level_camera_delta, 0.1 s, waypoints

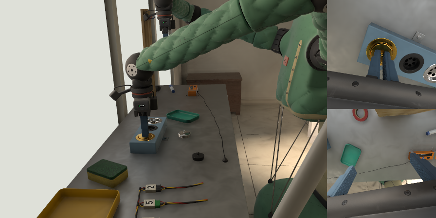R 4 133 1270, 0 100 0, 0 0 100, 110. L -79 350 825, 0 100 0, 0 0 100, 7. Camera 407, -2 32 95, 100 6 0

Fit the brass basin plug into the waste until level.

R500500500500500500500 L500501500500500500493
